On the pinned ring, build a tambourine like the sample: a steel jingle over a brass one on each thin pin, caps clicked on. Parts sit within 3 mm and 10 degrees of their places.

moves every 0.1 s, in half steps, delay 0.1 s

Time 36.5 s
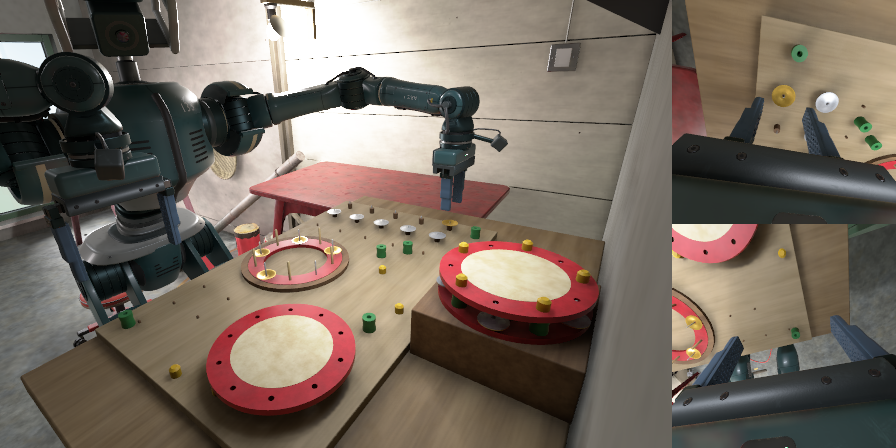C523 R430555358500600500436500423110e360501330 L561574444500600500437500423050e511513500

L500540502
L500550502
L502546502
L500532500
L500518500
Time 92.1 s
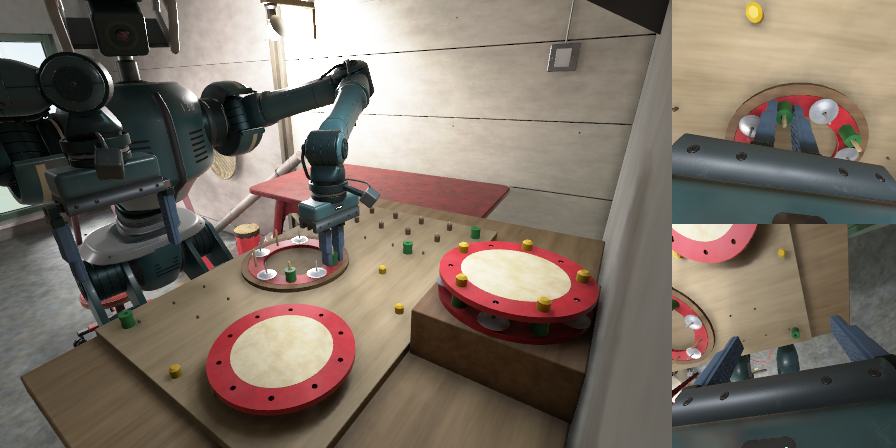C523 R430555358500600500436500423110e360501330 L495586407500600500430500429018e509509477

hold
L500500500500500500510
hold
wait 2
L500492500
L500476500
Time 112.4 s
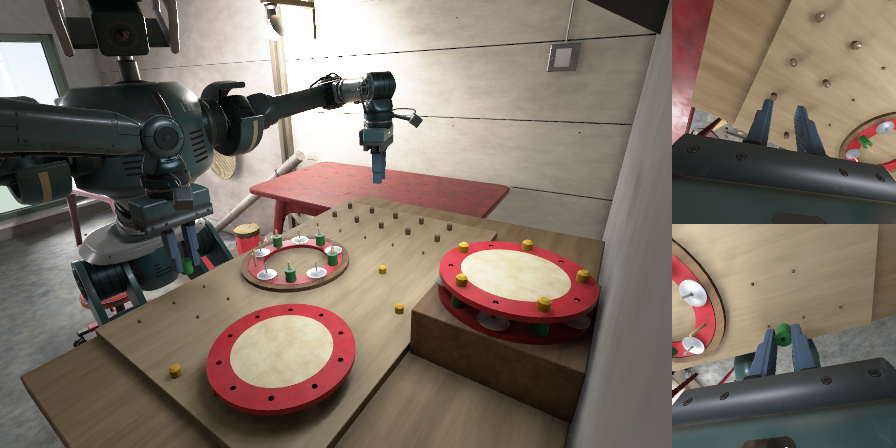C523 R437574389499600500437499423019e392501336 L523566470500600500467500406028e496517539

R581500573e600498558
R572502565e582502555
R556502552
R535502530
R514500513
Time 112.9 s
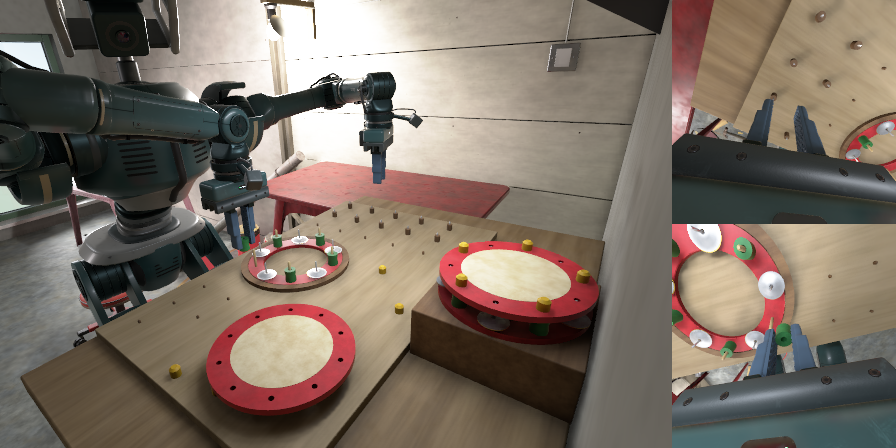C523 R455574406499600500437500423019e411502348 L523566470500600500467500406028e496518539

hold
hold
hold
R502504500
R504508501
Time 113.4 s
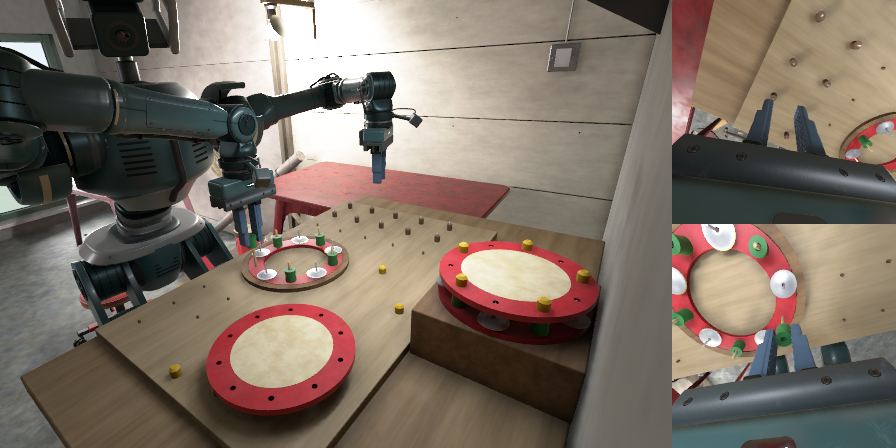C523 R456574407500600501437500423019e412502348 L523566470500600500467500406028e496518539

R502512500498500500500
R500518500
R500536500
R500550498
R500542500
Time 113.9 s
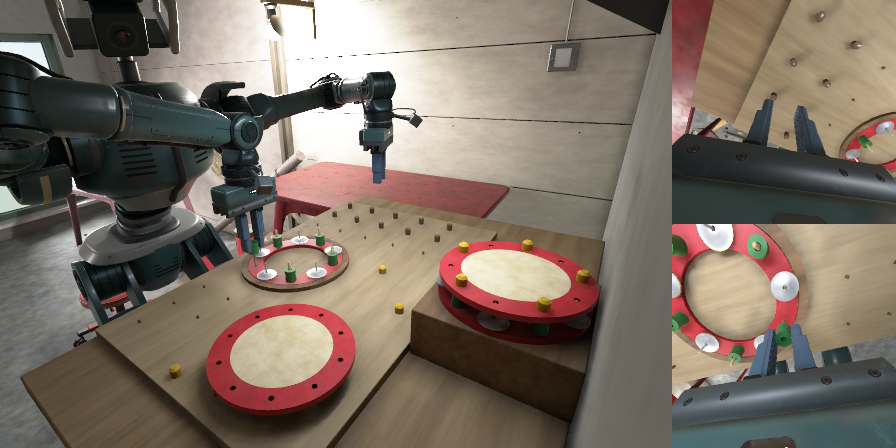C523 R457580407500600500437500423019e414506349 L523566470500600500467500406028e496518539

R500526500
R500512500
hold
hold
R500500500500500500510
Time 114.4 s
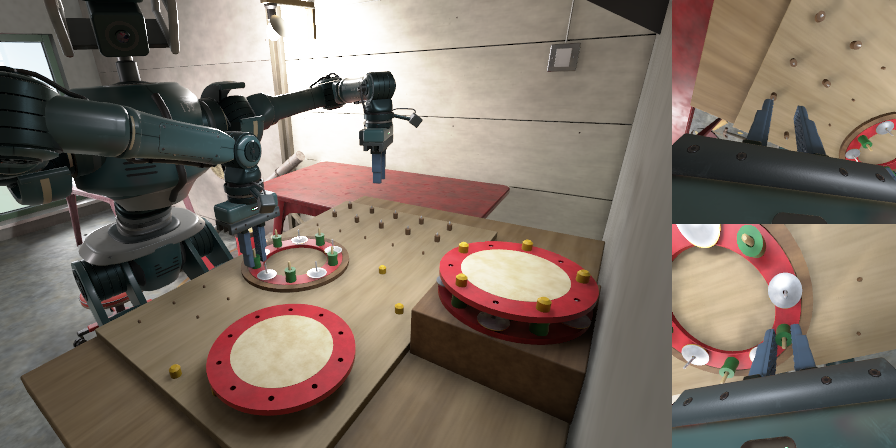C523 R457585407500600500437500423019e414507349 L523566470500600500467500406028e496518539

R500500500500500500509
hold
hold
R500492500
R500476500
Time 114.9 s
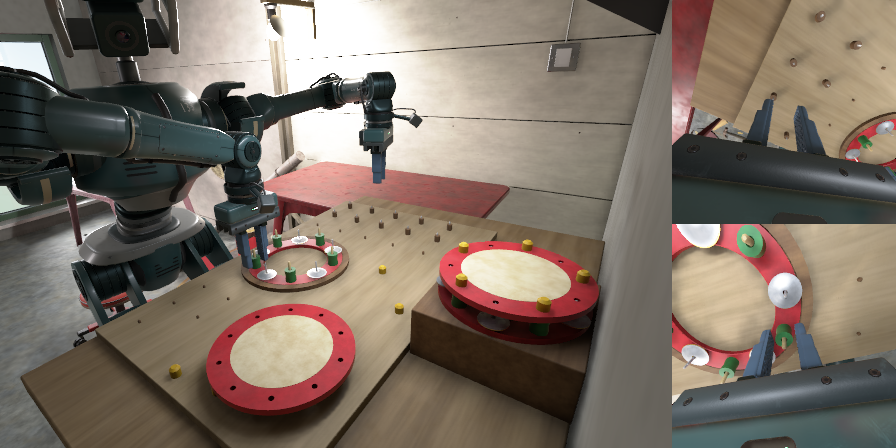C523 R457585407500600500437500423028e414507349 L523566470500600500467500406028e496518539

R500462498
R501456496
R501464484500508500518 L498500487500492500518
R502480464502524500500e472486483 L492500466500478502500e516476478
R502492443504534501500 L484502438500470502500e524460457
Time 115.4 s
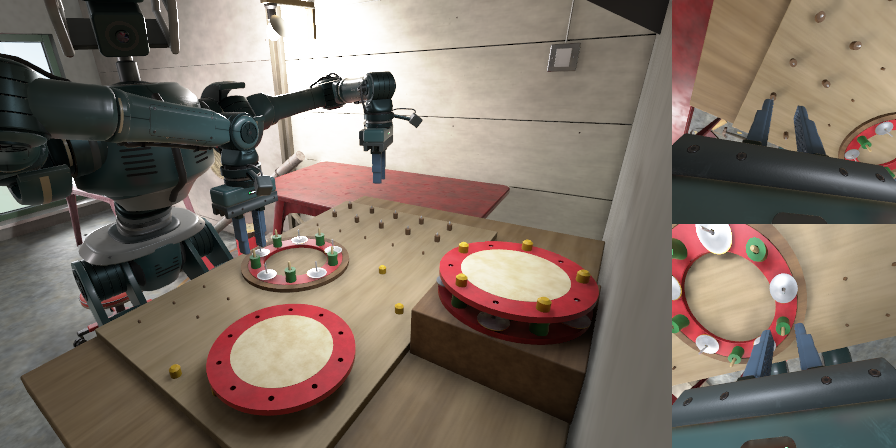C523 R457576405500600500433500425032e410503346 L523566468500600500471500404032e497515537

R504494430504538501500 L477502411500466502500
R503496423502538500500 L471504396500466502500
R503498421502538500500 L470506389497466504500
R505498422502538500500 L472508390497466504500
R505498422502536500500 L472508390497466504500
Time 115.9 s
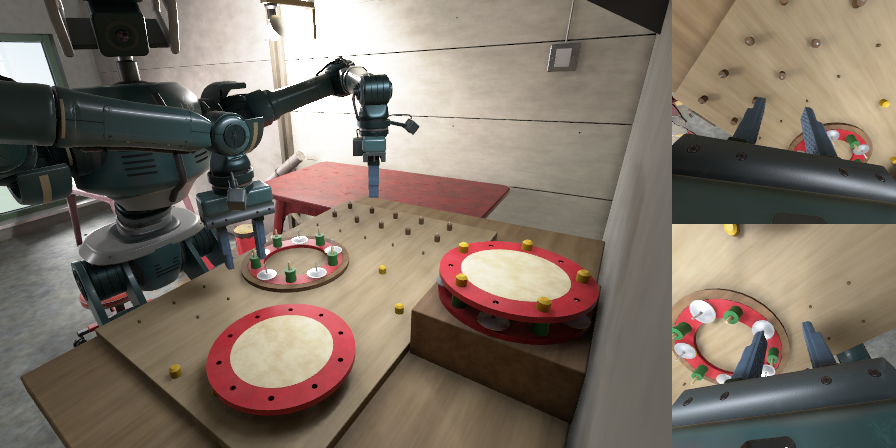C523 R458575386500600503412502453046e398504338 L517567443497600499501499400046e506505515

R503498421502536500500 L470510389498466502500e516472395
R503498421502538500500 L470510391498466502500e508476394
R503500421502538500500 L470510391498466502500e502484393
R505502422502536500500 L472512390497466504500
R505502422502536500500 L472512390497466504500
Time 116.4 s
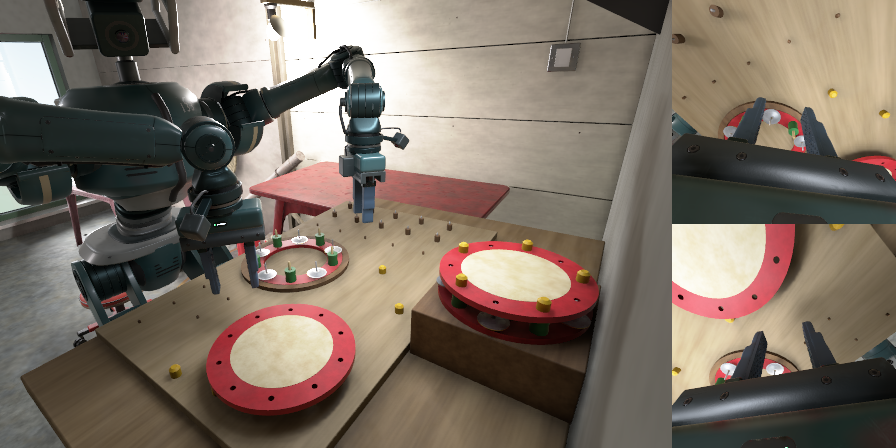C523 R459574365501600505401502486046e389506333 L509570414496600498532499405046e508500486

R505502422500538500500 L472514390500466502500
R503502421500538500500e483502493 L472514390498464502500
R503504421502538500500e487500496 L472514392498466502500
R505502422502536500500e490504496 L474514392498466502500
R505504422502536500500 L472516392498466502500
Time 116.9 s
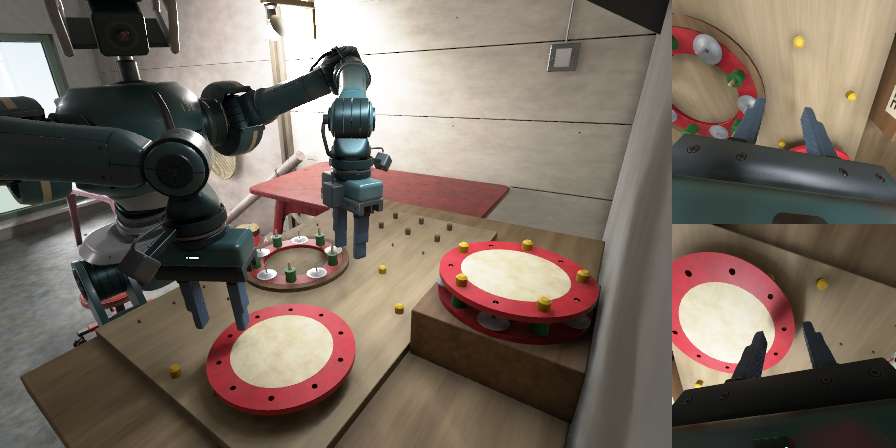C523 R461575344502600506402501520046e385507331 L502573385495600496560500420046e501503458

R505504422502538500500 L476514403498466502500
R503504421502538500500 L481510424497466504500
R504502432500536500500 L490506454498474502500
R503502448500536500500 L497502481
R503502468500528500500 L501500496500496500500
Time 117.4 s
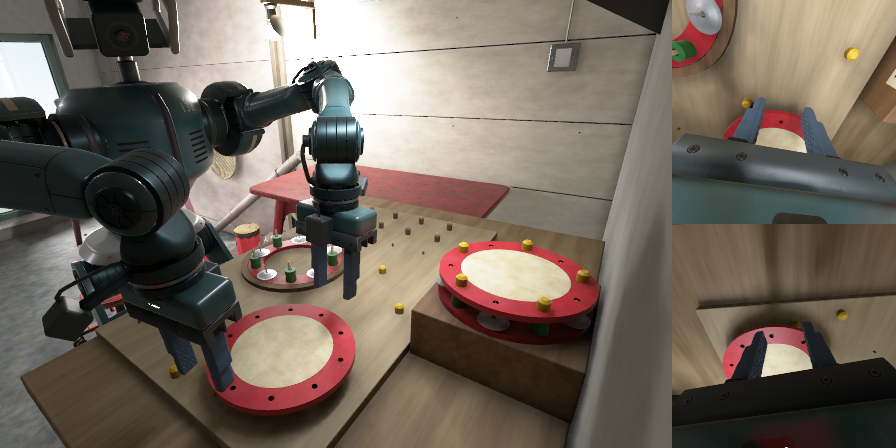C523 R462576324504600507414500552046e386510331 L496576365495600493580500440046e493509442

R503500484500514500500
R501500496
hold
hold
R506516501 L500516498
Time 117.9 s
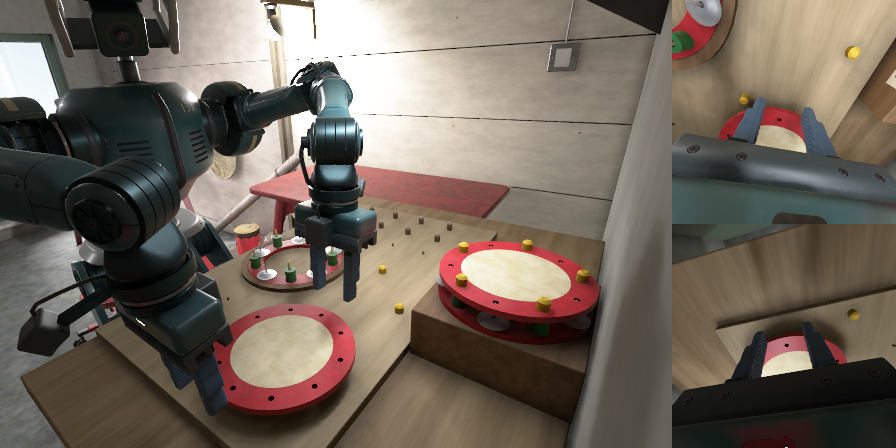C523 R462576321505600507420500560046e386511331 L497576365495600493580500440046e493509442

R510532504 L499532496
R509540506 L495540495
R507536507 L495534493
R507522509 L492524490
R508512512 L492512488
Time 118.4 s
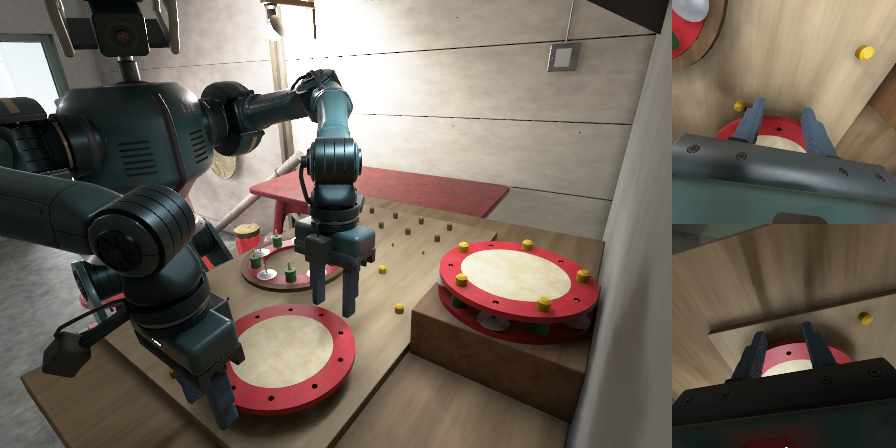C523 R464584323505600507420500560046e389515331 L496584364495600493580500440046e492513440

R510502512 L492504488
R508500512 L492500488
R508500510 L492500490
R510500514 L490500488
L488500488
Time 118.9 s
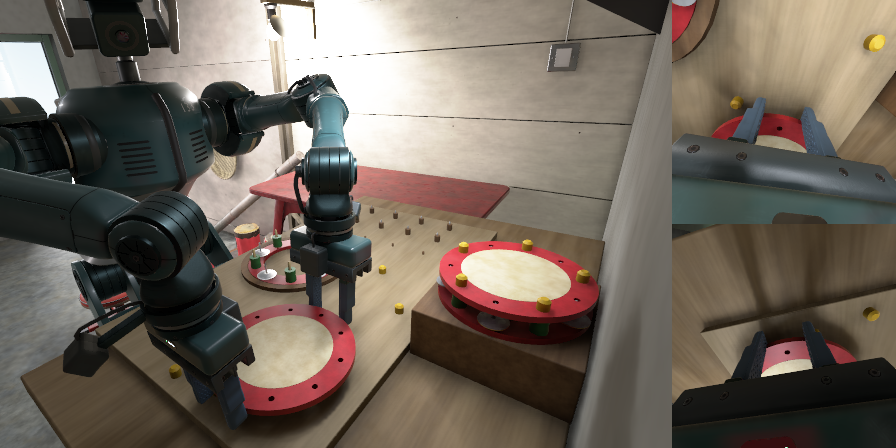C523 R465585324504600506420500560046e390515331 L495585362495600495580500440046e490515438

hold
hold
R509492516 L488490488
R509482516 L488482490e496484501
R509468518 L487468492
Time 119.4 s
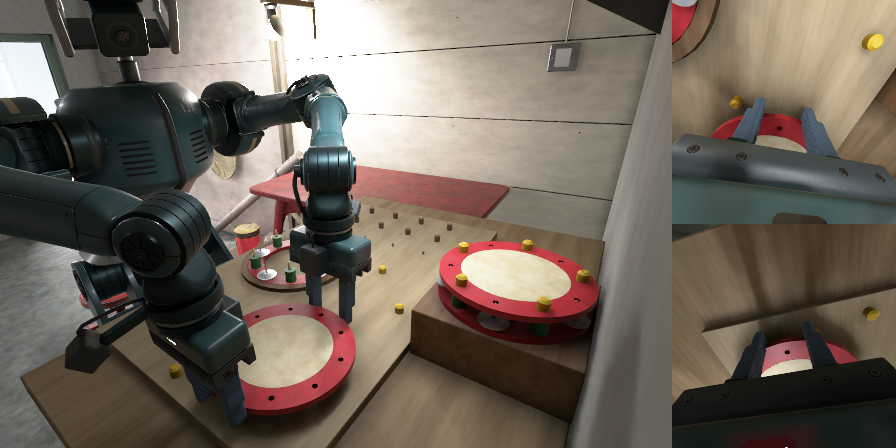C523 R465583324504600505420500560046e390514332 L495583362496600495580501440046e490513438

R508462524 L487462496
R508466536 L486464510
R508474550 L486474524
R509484566 L485484540
R507492578e497482504 L485492552
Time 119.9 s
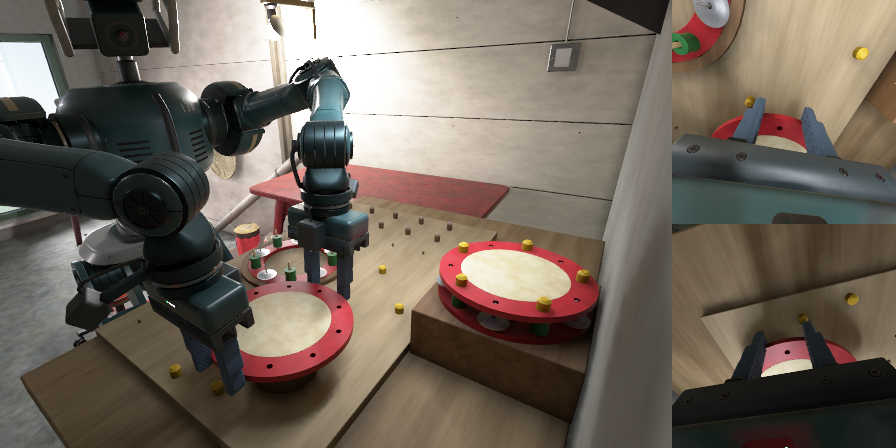C523 R465577331503600505420500560046e389510332 L494577369496600495580500440046e494506445

R507496588e501480506 L483494562
R506496594 L482496568
R506496596505498495500 L484496570
R506496596 L484496570
R506496596 L482496570e519476568
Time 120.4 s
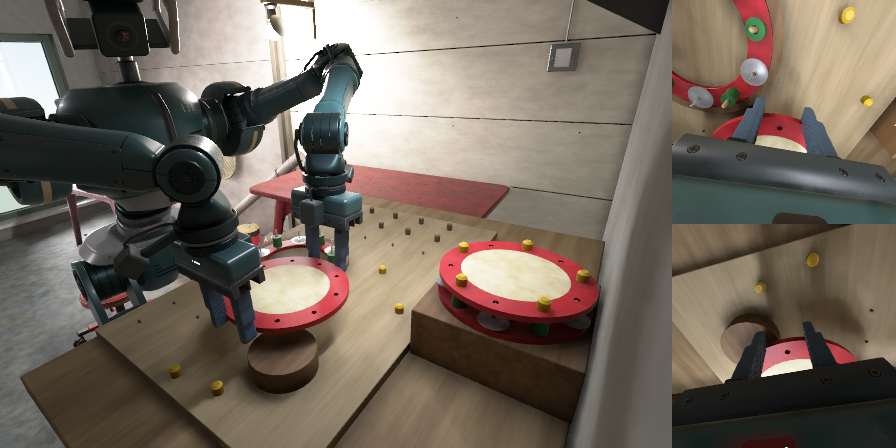C523 R464577351504600505420500560046e389506333 L493577389496600495580500440046e502499463

R506496594 L482496568
R506496580 L485496554
R508498562 L486496534
R509498540 L486496512
hold
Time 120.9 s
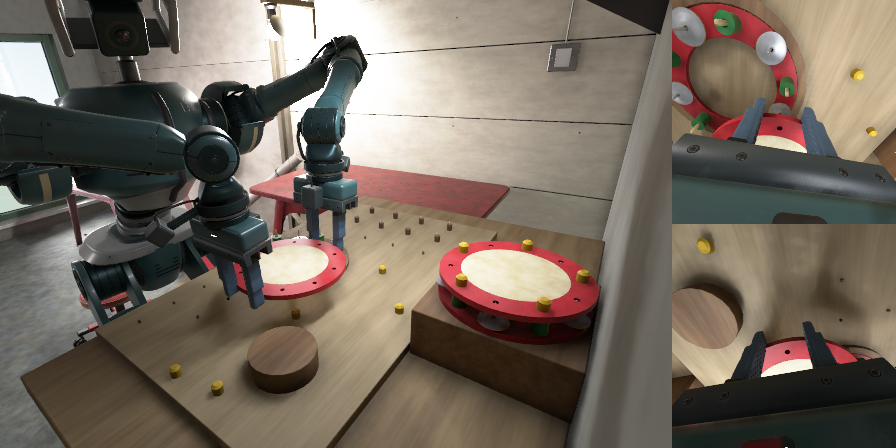C523 R463577366503600505420500560046e393503335 L492577404496600495580500440046e505496476

L488496490
L488496488
R511496518 L487496492
R510496538 L486496510
R508494562 L486496534
R508494583 L486494556
